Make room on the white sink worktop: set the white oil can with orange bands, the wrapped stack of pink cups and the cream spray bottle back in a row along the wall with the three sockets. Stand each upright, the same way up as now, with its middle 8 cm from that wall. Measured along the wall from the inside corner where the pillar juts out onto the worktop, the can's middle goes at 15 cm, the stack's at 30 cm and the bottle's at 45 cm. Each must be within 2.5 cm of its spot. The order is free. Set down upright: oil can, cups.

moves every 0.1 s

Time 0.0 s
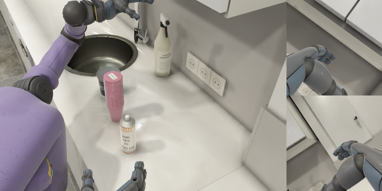C540 R484612328516511598596474488083t517489604i526592607m507592607e427676254 L499590457592512462460517410083t517511604i526408607m507408607e429638505

R498499500 L498499500
Lt500502499i500498499m500498499
Lt500508497i500492496m500492496
Lt499514492i500485491m500485491
Lt499516489i500484488m500484489
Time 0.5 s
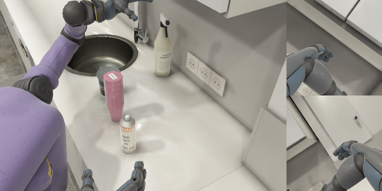C540 R484612328515511598596474488083t517489604i526592607m507592607e427676254 L499590457592512462460517410083t516521600i526398601m507398601e429638505

Lt499513489i500486489m500490492
Lm500492493
hold
Lt501502498
Lt501500500i500501501m500501501
L499502503500498501500t501494506i500512509m500512509
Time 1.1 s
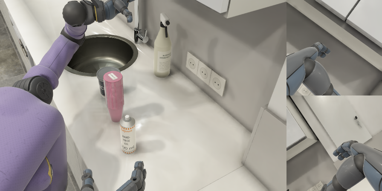C540 R484612328515511598596474488083t517489604i526592607m507592607e427676254 L499590457592512462460517410083t516531591i526387592m507387592e429638505

L500508509499496503500t501489508
L501516516498493505500t500490508i500512509m500512509
L501523523497489507500t500493505i500505504m500505504
L502528527497487508500t500496503i500504503m500504503
L502530529497486509500i500502500m500501500
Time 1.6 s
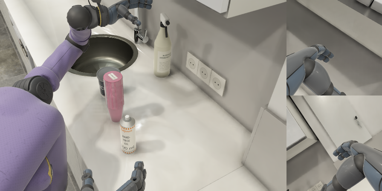C540 R484612328516511598596474488083t517489604i526592607m507592607e427676254 L500600467595520476473510404083t517519600i526401603m507401603e433647504

L503531530497486510500t500499499i500509502m500505501
L503530531497486510500t500504497i500501500m500501500
L503531531497486510500t500498501
L503531531497486510500t500489504i500507502m500503501e502521497
L503530529497487509500t500476507i500517503m500508502e493514501
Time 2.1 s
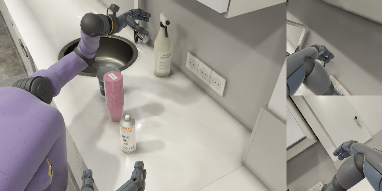C540 R484612328516511598596474488083t517489604i526592607m507592607e427676254 L503619484593537499498501400083t517516601i526404604m507404604e438661502

L502528527497487508500t501471505i500523502m500511502e484505506
L502527526498488508500t500507498i500496500m500496500e482501507
L502528528498488508500i500488498m500488498e486501504
R499499499 L503532531497487509500t500520495e486500504
L503532532497486509500t500509497e489499503
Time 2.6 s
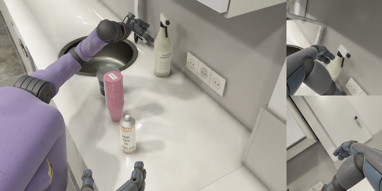C540 R484612328516511598596474488083t517489604i526592607m507592607e427676254 L504636501584552518522498402083t517513603i526405605m507405605e429664504

L503532531497486509500i500498499m500498499e493498502
L503533531497486510500e495497502
L503531529497487510500e500494501
L502527526497488508500
L501522522498489507500
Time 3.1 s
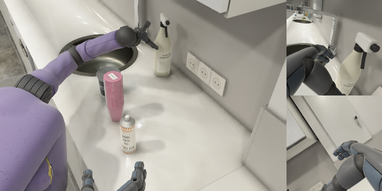C540 R484612328516511598596474488083t517489604i526592607m507592607e427676254 L506654518567567533546499411083t517516601i526403604m507403604e427663505

L500515517499492505500
L500510511499495503500
L499504504
hold
hold
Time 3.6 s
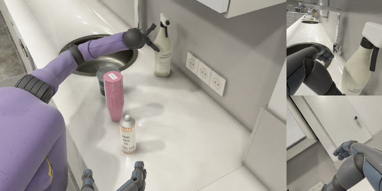C540 R484612328516511598596474488083t517489604i526592607m507592607e427676254 L506660523560570538553500415083t517517601i526403604m507403604e428662505

hold
hold
hold
L498497499
L497496499
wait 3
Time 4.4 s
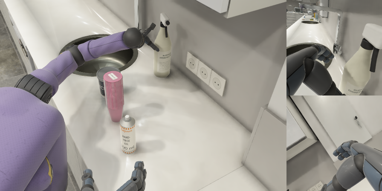C540 R484612328516511598596474488083t517489604i526592607m507592607e427676254 L506659523560570537553500415083t517517601i526403604m507403604e428662505

L505504505
L512510512
L519514518500499501500
L522516521
L521515519
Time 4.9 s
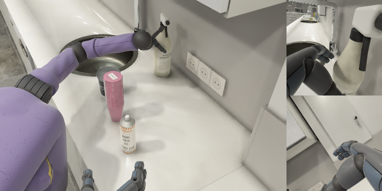C540 R484612328516511598596474488083t517489604i526592607m507592607e427676254 L515667532559571538554500416083t517517601i526403604m507403604e430658505

L517513515t500496502i500505503m500505503
L513509510t500495503
L509505506i500501500m500501500
L504502503t500490503i500506501m500503500
Lt500498501i500502501m500502501
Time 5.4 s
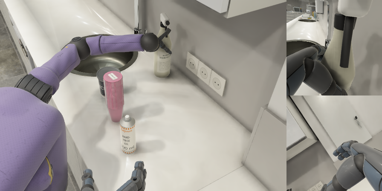C540 R484612328516511598596474488083t517489604i526592607m507592607e427676254 L521671536559571538554500416083t517509605i526408605m507408605e433653504

hold
Lt500500501i500497499m500503500
Lt500494501m500505500
Lt500497501
Lt500495501m500507501
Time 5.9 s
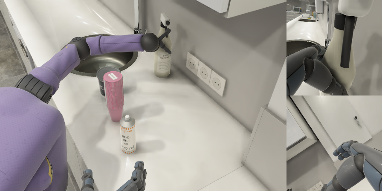C540 R484612328516511598596474488083t517489604i526592607m507592607e427676254 L521671536559571538554500416083t517507605i526408606m507408606e433653504

Lt500500501
hold
Lm500507501
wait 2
Lt500494501i500506501m500504501
Lt500482503i500515502m500509502
Lt501470502i500523501m500513502
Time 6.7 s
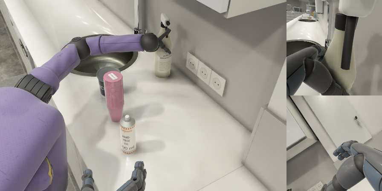C540 R484612328516511598596474488083t517489604i526592607m507592607e427676254 L521671536559571538554500416075t516503606i526412607m507412607e433653504

L498497499t501468501i500525500m500513501
L498492499t502469500i500525499m500514501
L498486500
L498480499
L498477498
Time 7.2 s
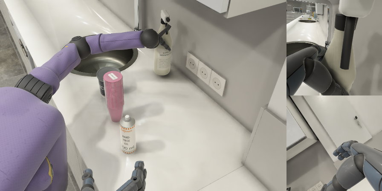C540 R484612328515511598596474488083t517489604i526592607m507592607e427676254 L521666536559571538554500416073t516501607i526413607m507413607e434652504

L498483499
hold
hold
hold
L502496493500503500500
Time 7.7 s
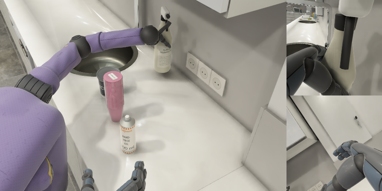C540 R484612328516511598596474488083t517489604i526592607m507592607e427676254 L521664536559571538553500415073t516501607i526413607m507412607e434651504

L507495486500507500500
L512493479501511499500
L515493474500514499500
L517494470500516500500
L519495469500517500500
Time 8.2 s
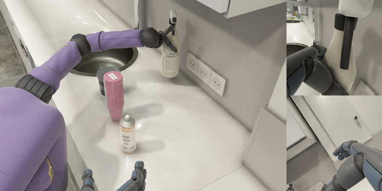C540 R484612328516511598596474488083t517489604i526592607m507592607e427676254 L530662523567571522531500405073t516501607i526413607m507413607e435649504

L519496468500517499500
L518498470500517499500t504470500
L516504473500515500500
L513510479500512500500
L507514487500507499500
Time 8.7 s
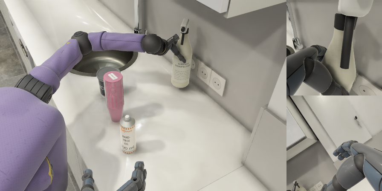C540 R484612328516511598596474488083t517489604i526592607m507592607e427676254 L539665509571571504505500400073t517501607i526413607m507413607e437646503

L502514493500503499500
L499511497500501500500
L498506499
L498502499
hold
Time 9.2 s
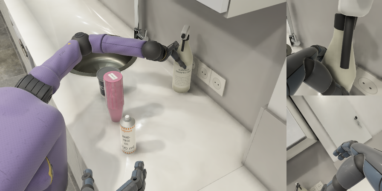C540 R484612328516511598596474488083t517489604i526592607m507592607e427676254 L540671508571571503504500400073t517501607i526413607m507413607e437647503

hold
hold
hold
L498497500
L498496500
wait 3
L498499500
L498501500
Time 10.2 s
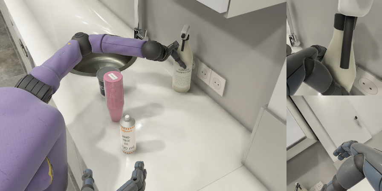C540 R484612328516511598596474488083t517489604i526592607m507592607e427676254 L540671508571570503504500400073t517501607i526413607m507413607e437647503

L498503499
L498497499
hold
hold
hold
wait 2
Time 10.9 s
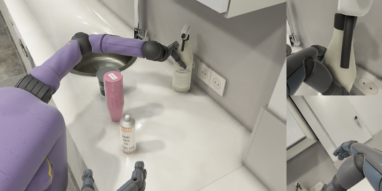C540 R484612328515511598596474488083t517489604i526592607m507592607e427676254 L540671508571571503504500400073t517501607i526413607m507413607e437647503

Lt501472500i500524499
L498498499t501487502i500512501m500507501
Lt500501500i500499500m500499500
Lt501502500i500497500m500497500
Lt501503500i500496500m500496500
Lt501508497i500491496m500491496
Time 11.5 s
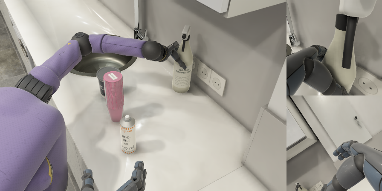C540 R484612328516511598596474488083t517489604i526592607m507592607e427676254 L540671508571570503504500400081t517506606i526408607m507408607e437647503

Lt500513494i500490495m500494497
L498498500i500495497
Lt499506497
Lt500501499
hold
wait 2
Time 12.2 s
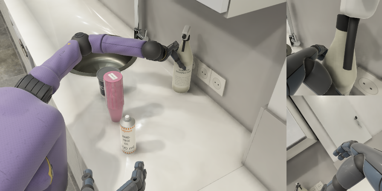C540 R484612328516511598596474488083t517489604i526592607m507592607e427676254 L540671508571571503504500400083t517516601i526402603m507402603e437647503

L493495499t499501500
L486491498500501500500
L476487497500504500500
L468483495500507500500i500501501
L462483492499511501500t500496503i500505503m500505503
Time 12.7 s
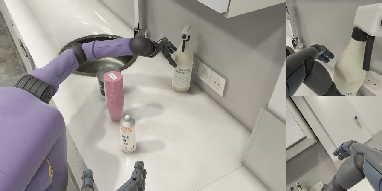C540 R484612328515511598596474488083t517489604i526592607m507592607e427676254 L529665506571571497496499400083t516517601i526403604m507403604e430660505

L461484490499514502500e479539498
L463487490499515502500t500494503i500505502m500505502e480531497
L468490491500514501500t501490503i500507501m500504501
L475492493500512501500t500497501i500501500m500501500
L482494494500508500500t500491502i500506501m500503501
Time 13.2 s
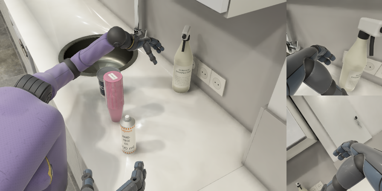C540 R484612328515511598596474488083t517489604i526592607m507592607e427676254 L512660502566572479472498404083t517508605i526409606m507409606e421677503

L489496496500505500500t500503499i500499500m500499500
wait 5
L499499499
hold
L499499499
hold
hold
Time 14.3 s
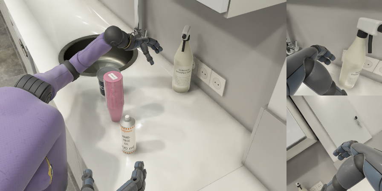C540 R484612328516511598596474488083t517489604i526592607m507592607e427676254 L511660501565572477470498405083t517511604i526409606m507409606e420679502

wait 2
R498498499 L499499499
R498496499
R498493500e498493498 Le498495501
R498491500e495489497 Le496493501
R497489499e494487498 Le495492500
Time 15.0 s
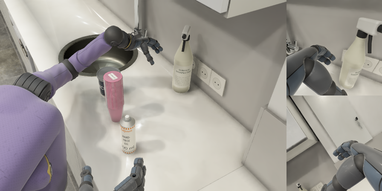C540 R484609328516511598596474488083t517489604i526592607m507592607e427673253 L511660501565572477470498405083t517511604i526409606m507409606e419677502

R498488499e495486500 Le494492499
R499485500e495484500 Le494490499
R498483500e495482500 Le493489499
R498481499e495480500 L499500500e492489499
R498480499e495479500 Le492488499
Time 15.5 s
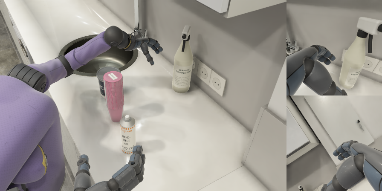C540 R484601328515511598596474488083t517489604i526592607m507592607e424663253 L511660501565572477470498405083t517511604i526409606m507409606e414673502

R499479499e495478501 Le493487498
R499478499e495477501 Le493486498
R499478499e495476501 Le493486498
R498478500e496477501 Le493486498
R498477500e497477502 Le494486498
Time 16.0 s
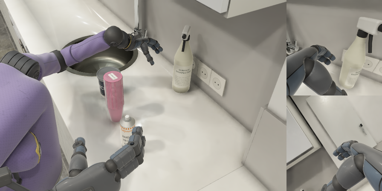C540 R484589328515511598596474488083t517489604i526592607m507592607e421651253 L511661501565572477469498405083t517511604i526409606m507409606e410666501

R499477499e497477501 Le494486498
R499478499e497477501 L499498500e495487498
R499479499e497479501 Le495487497
R499480499e496479501 Le495486497
R499482500e495480501 L499498499e495485497
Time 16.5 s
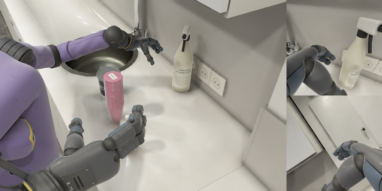C540 R484578328515511598596474488083t517489604i526592607m507592607e419638254 L511660501565572477469498405083t517511604i526409606m507409606e406659499

R498484499e494481501 Le495485497
R498486499e496484500 Le496488497
R499488499e498487500 Le498491498
R499490499e499489500 L499498500e499494499
R499491499e499491500 Le500495499
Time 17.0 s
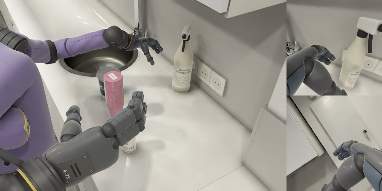C540 R484572328515511598596474488083t517489604i526592607m507592607e417630254 L511660501565572477469498405083t517511604i526409606m507409606e404653498

R499493499e500495501
Re500497500
hold
hold
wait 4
R498499500
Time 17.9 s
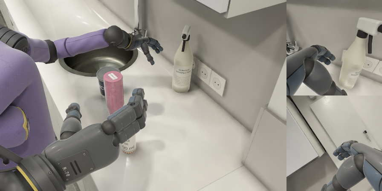C540 R484571328516511598596474488083t517489604i526592607m507592607e417628254 L511660501565572477469498405083t517511604i526409606m507409606e403652498

hold
hold
L492497497499503500500
L485496493499507500500
L477496490500511500500
L471496488500514500500
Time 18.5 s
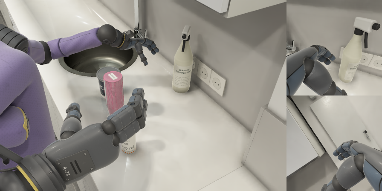C540 R484571328515511598596474488083t517489604i526592607m507592607e417628254 L504659498562572469458497409083t517511604i526409606m507409606e397653497

L467495486500515500500e466498498
L465495485500516499500
L465495484500517499500
L465495484500517499500
L466496483500517499500
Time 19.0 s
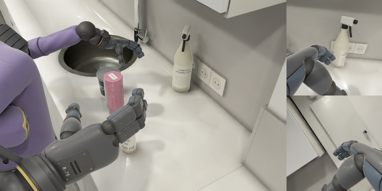C540 R484571328515511598596474488083t517489604i526592607m507592607e417628254 L485657489551572452433498426083t517511604i526409606m507409606e378652494

L466496481500517499500
L467496478500517499500
L468497477500516499500e476499488
L472497478500515499500e483508485
L476497479500513499500e488507487
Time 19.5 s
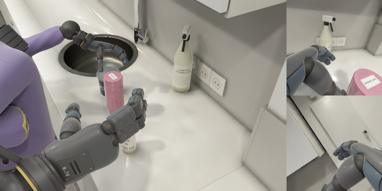C540 R484571328515511598596474488083t517489604i526592607m507592607e417628254 L469656477536571439414499449083t517511604i526409606m507409606e363651488

L483498483500509499500
L488499488500506500500
L493498494500504500500
hold
L499499500
hold
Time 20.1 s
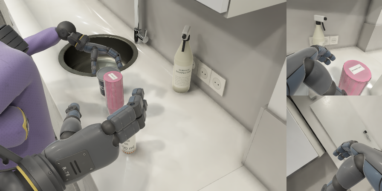C540 R484571328515511598596474488083t517489604i526592607m507592607e417628254 L464656473531571437410500456083t517511604i526409606m507409606e360652486

hold
hold
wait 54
L502504495
L505510490
L506513484
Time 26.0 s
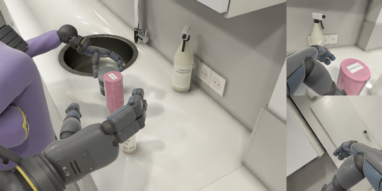C540 R484571328516511598596474488083t517489604i526592607m507592607e417628254 L466659470531571436410500456083t517511604i526409606m507409606e361653485

L506513480
L505512480
L505510483t500496501i500501500m500501500
L504507488t500492503i500504501m500502501
L503504492t500497501i500504500m500504500
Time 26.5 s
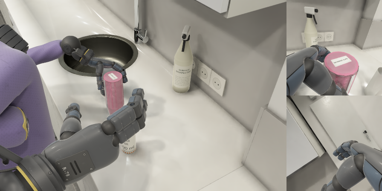C540 R484571328516511598596474488083t517489604i526592607m507592607e417628254 L470665461531571436410500456080t517506605i526410607m507410607e363657483

L501501495
Lt500501500
L498499500
L498499500499500500500t500494500i500505500m500505500
Lt500495500
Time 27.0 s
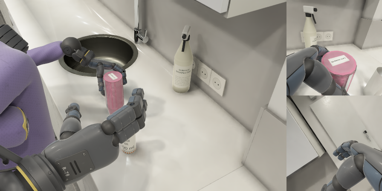C540 R484571328515511598596474488083t517489604i526592607m507592607e417628254 L470665460531570436410500456073t517504606i526415606m507415606e364658483

L499499500t500496500i500505500m500505500
Lt500497500i500505500m500505500
Lt500496500i500505500m500505500
Lt500496500i500505500m500505500
Lt500501500i500501500m500501500
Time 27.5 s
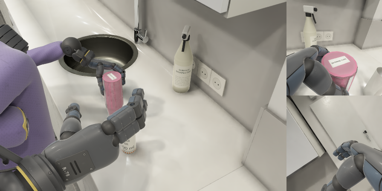C540 R484571328516511598596474488083t517489604i526592607m507592607e417628254 L470665461531570436410500456064t517501606i526421606m507421606e364658483

Lt500496500i500503500m500501500
Lt500490501i500506500m500503500
Lt500485501i500509500m500504500
L499498500t501487501
L499493500t501487500i500510499m500506500
L499487500
L498482500
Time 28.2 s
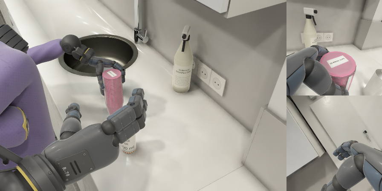C540 R484571328516511598596474488083t517489604i526592607m507592607e417628254 L470662461531570436410500456061t517498606i526422606m507422606e365657484

L498480500i500510500
L499487500
hold
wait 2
L498498499
L500498500500499500500
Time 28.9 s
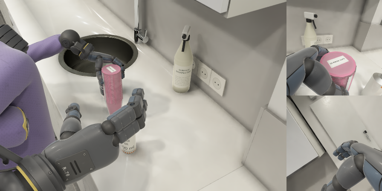C540 R484571328515511598596474488083t517489604i526592607m507592607e417628254 L470658461531570436410499456061t517499606i526422607m507422607e366656486

L507498502500497500500
L516498504500494500500
L527498507501490500500
L535497508501487500500
L541497509500486500500
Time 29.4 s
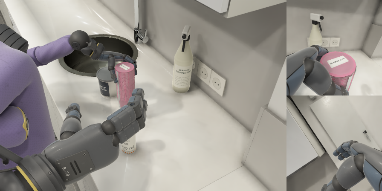C540 R484571328516511598596474488083t517489604i526592607m507592607e417628254 L484657464541571442419500442061t517499606i526422607m507422607e378659489

L543497509500484500500
L543497508500483500500
L543496508500484499500
L543497507500484499500
L542497506500483500500
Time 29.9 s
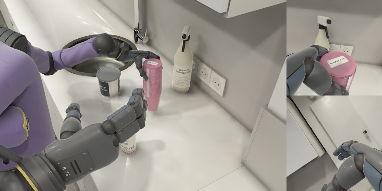C540 R484571328516511598596474488083t517489604i526592607m507592607e417628254 L509657468556570457440499420061t517499606i526422607m507422607e403661491

L541497506501483500500
L542498506501483500500t499487501
L541498505500484500500
L541497504500484499500
L542498504500483499500
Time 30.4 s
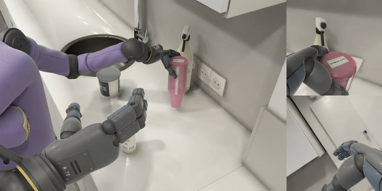C540 R484571328516511598596474488083t517489604i526592607m507592607e417628254 L533657472567571477467500406061t516499606i526422607m507422607e429660483

L542498504500483500500e546493471
L542498503500483500500e545489469
L540499503500484499500
L535505503500486499500
L528511502500489500500
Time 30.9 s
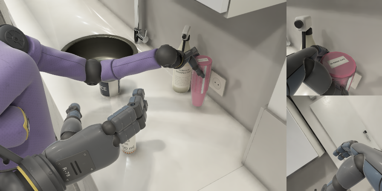C540 R484571328516511598596474488083t517489604i526592607m507592607e417628254 L555659474570571497496500400061t516499606i526422607m507422607e451655467

L517515501500493500500
L506516501
L500513501500499499500
L499509500
hold
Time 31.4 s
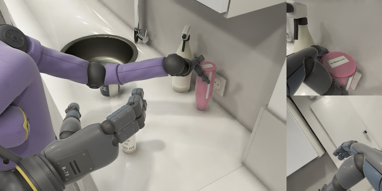C540 R484571328516511598596474488083t517489604i526592607m507592607e417628254 L558666475571570501500501400061t517499606i526422607m507422607e454655461

hold
R499499500
hold
Lt500490500i500507500m500503500
L498500499t500497500i500502500m500501500
L498499499t500501500i500499500m500499500
L499498500t500503500i500497500m500497500
Lt500505500i500495500m500495500
Lt500512498i500487500m500486500
